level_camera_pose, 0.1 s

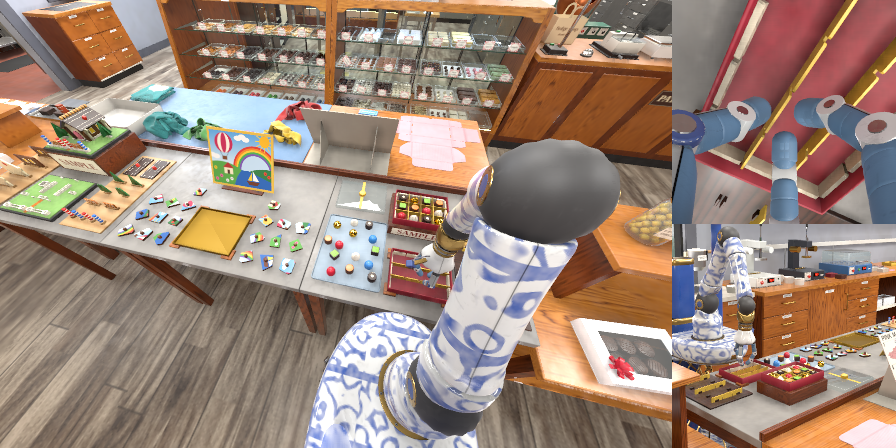R 285 664 297, -2 100 -7, 22 7 97, 18, tips 0 -19 146, 14 8 146, -14 8 146. Base. Camera 714, 0 80 61, 100 0 0
R571666324498600493522507597018t500500500i500500500m500500500 B500500500

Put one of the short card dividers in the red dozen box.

R581661320499600493523507597023t500498500i503501500m497501500
